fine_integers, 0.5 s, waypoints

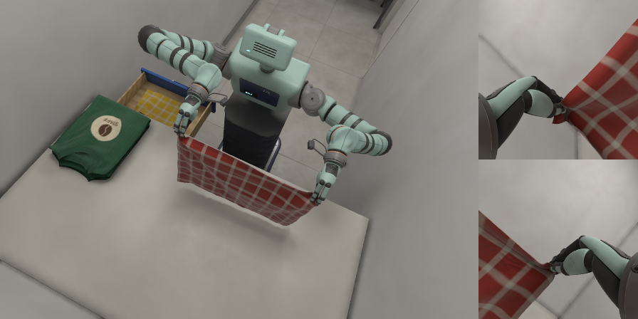R 600 -101 1216, 72 -1 -69, 69 -3 72, 0, tips 12 38 105, 18 41 105, 4 37 104. L 598 335 1186, 67 4 -74, -74 -3 -67, 0, tips 12 -36 105, 18 -40 105, 3 -39 105. Base. Camera 937 171 1898, -44 -11 -89, -42 90 10
59965,-10054,121634,17757,17192,7428,0,1218,3794,10454,1850,4109,10517,380,3713,10419,59782,33469,118558,-18168,17466,-6663,0,1162,-3618,10452,1840,-3967,10472,348,-3933,10476,0,0,0

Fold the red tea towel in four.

59920,-9859,119448,17623,17568,7343,35,1838,7510,8034,1439,1618,8979,449,2666,9748,59853,34852,119442,-17588,17163,-5720,57,1809,-7263,8085,1373,-1474,8833,446,-2621,9717,-3,5,2
